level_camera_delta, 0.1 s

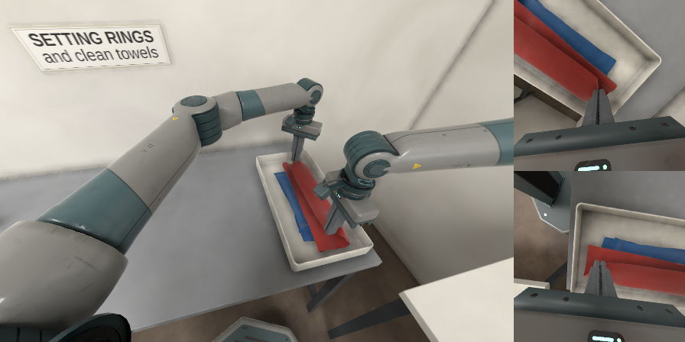R 204 462 258, 1 100 0, -22 0 97, 2. L 155 461 568, 0 100 1, -85 0 53, 3. Base. Camera 1349, 0 68 73, 100 0 0

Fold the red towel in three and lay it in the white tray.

R469525493500500500498 L469526492500500500502 B500500500
